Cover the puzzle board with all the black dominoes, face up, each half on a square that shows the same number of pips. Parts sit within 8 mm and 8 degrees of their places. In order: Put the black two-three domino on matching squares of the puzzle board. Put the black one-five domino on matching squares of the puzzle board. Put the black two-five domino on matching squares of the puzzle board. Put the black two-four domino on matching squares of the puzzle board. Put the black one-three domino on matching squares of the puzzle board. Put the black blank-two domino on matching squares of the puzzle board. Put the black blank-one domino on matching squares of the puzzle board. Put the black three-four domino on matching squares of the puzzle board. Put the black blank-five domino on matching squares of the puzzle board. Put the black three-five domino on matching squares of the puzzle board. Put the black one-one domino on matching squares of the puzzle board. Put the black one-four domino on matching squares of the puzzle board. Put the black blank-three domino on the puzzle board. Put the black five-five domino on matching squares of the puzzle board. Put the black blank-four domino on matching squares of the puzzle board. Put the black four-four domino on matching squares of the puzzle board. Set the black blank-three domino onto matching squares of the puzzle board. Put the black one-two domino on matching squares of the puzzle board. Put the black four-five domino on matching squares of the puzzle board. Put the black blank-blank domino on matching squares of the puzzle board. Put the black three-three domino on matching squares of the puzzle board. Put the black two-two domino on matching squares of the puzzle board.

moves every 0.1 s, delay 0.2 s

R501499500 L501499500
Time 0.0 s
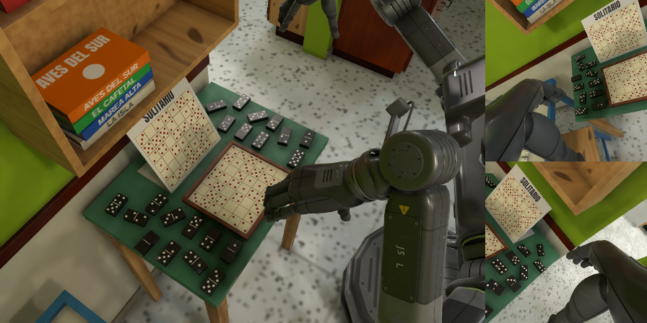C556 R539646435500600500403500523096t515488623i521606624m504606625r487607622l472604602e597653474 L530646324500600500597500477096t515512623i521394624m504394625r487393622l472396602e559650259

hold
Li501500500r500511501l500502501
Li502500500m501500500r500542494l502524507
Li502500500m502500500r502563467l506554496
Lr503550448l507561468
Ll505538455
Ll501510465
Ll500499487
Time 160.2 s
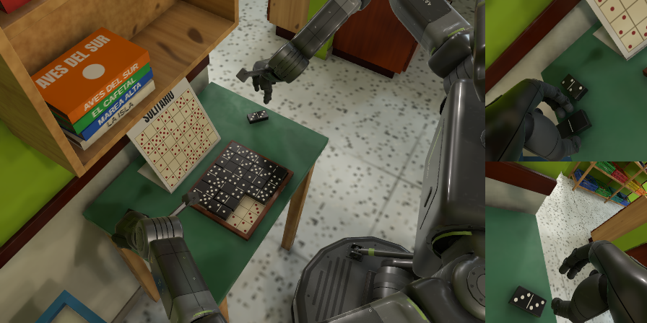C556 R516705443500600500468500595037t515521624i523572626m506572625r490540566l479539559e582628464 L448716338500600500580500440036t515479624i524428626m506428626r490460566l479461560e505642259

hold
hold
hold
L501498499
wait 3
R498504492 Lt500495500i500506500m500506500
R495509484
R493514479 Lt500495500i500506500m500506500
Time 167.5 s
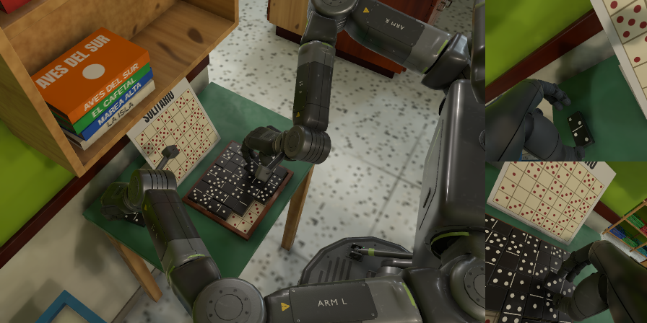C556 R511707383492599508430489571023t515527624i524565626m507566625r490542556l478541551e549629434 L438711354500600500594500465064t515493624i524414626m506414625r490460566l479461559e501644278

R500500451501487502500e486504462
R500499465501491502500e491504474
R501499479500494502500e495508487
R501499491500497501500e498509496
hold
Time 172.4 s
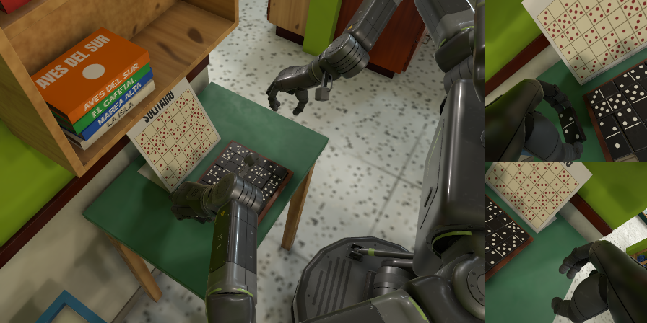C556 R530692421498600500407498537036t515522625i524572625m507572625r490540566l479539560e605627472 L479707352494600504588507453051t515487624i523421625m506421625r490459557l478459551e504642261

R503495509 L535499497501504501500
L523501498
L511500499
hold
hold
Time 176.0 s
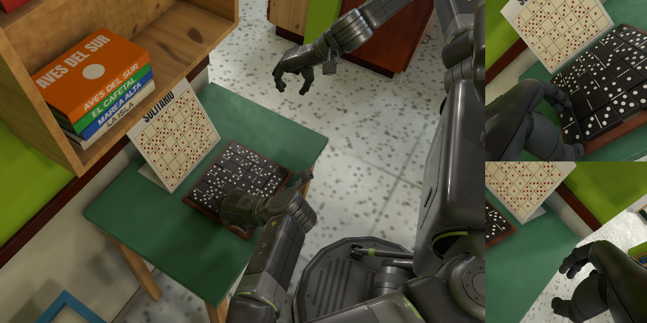C556 R534689432500600500406500533036t515522625i524572625m507572625r490540566l479539560e619631474 L501713352491599505584511447056t515490624i524419625m507419625r490458556l478458551e504648262

L507486502499496498500t500503500l501503503
R500499499 L514476504499492497500r501502504l500502505
L520464506498489496500r500501505
L523455507497487496500l500500502e493473532
L523454507497486495500r500499503l501500502e495470534
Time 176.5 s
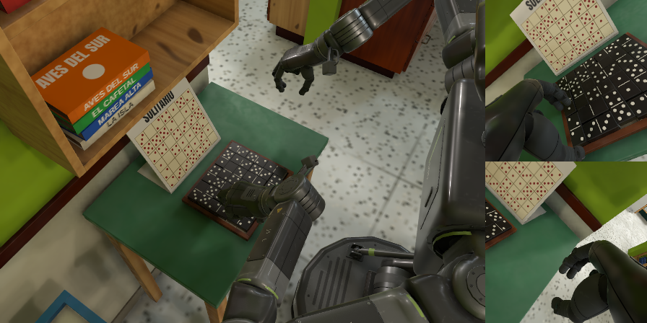C556 R534689432500600500406500533036t515522625i524572625m507572625r490540566l479539560e619630474 L505704353494600504588508454064t515493624i524414625m507414625r490460561l478461556e503644265

L518464506498489496500r500500502e497476525
L511476503499494497500r500500502l500500502
L505488500499497499500l500500502
L502495499
hold
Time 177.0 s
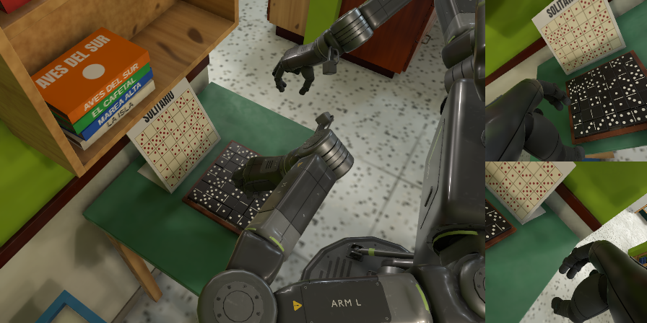C556 R534689432500600500406500533036t515522625i524572625m507572625r490540566l479539560e619630474 L514687356500600500595500470065t515493624i524414625m507414625r490460566l478461559e501633277

hold
hold
hold
hold
hold
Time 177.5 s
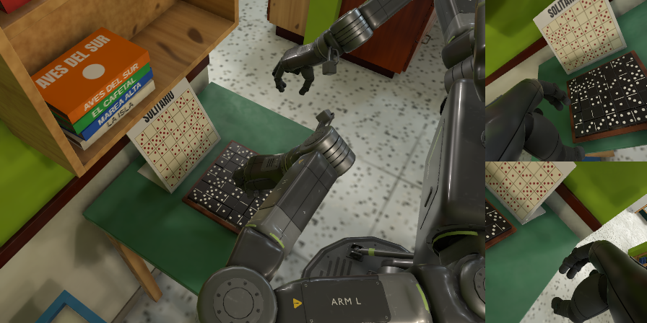C556 R534689432500600500406500533036t515522625i524572625m507572625r490540566l479539560e619630474 L514686356500600500595500470065t515493624i524414625m507414625r490460566l479461560e501632278

hold
hold
hold
hold
hold
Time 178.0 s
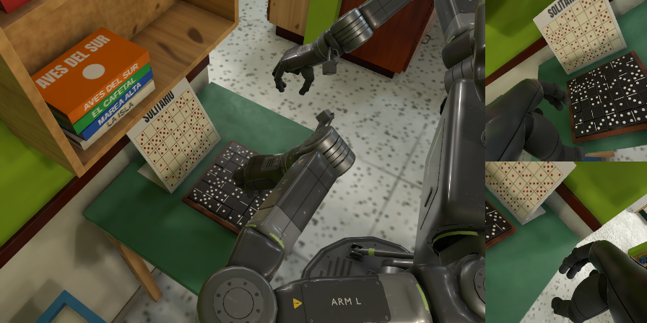C556 R534689432500600500406500533036t515522625i524572625m507572625r490540566l479539560e619630474 L514686356500600500595500470065t515493624i524414625m507414625r490460566l479461560e501632278

done
